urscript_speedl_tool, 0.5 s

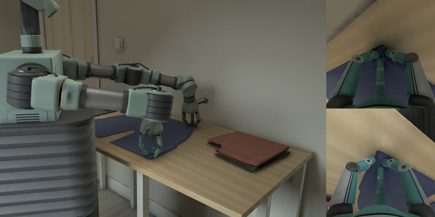R -40 502 1132, 2 100 -2, -73 3 69, 16, tips 0 -23 150, 10 6 146, -11 6 146. L 162 501 1520, 15 94 30, 74 9 -67, 13, tips 0 22 146, 10 -6 147, -9 -6 146. Base. Camera 519, 0 27 96, 100 -1 0

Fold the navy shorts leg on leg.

speedl(in_tool([0.000, 0.000, 0.000, 0.05, 0.00, 0.00]), a=5) # right
rq_move(230) # right
set_thumb([0.000, 0.003, 0.000]) # right
set_index([0.000, 0.000, 0.000]) # right
set_middle([0.000, 0.000, 0.000]) # right
speedl(in_tool([0.001, 0.000, 0.001, 0.00, 0.00, 0.00]), a=5) # left
rq_move(231) # left
set_thumb([0.000, 0.000, 0.000]) # left
set_index([0.000, 0.000, 0.000]) # left
set_middle([0.000, 0.000, 0.000]) # left
set_base([0.000, 0.000, 0.000])
